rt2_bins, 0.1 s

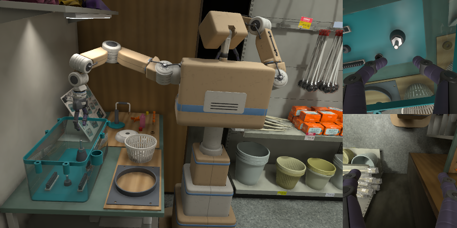R 389 -119 474, 0 0 -100, 0 100 0, 126, tips 0 -74 146, 0 74 147. L -60 674 187, -1 1 -100, 99 -17 -1, 42, tips 0 30 146, 0 -29 147. Base. Camera -1169 314 711, 93 -6 -37, -4 -100 7

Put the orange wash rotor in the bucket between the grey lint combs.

0 128 128 128 128 128 128 0 128 128 128 128 128 128 139 122 139 129 127 121 169 128 128 128 128 128 128 128 128 128
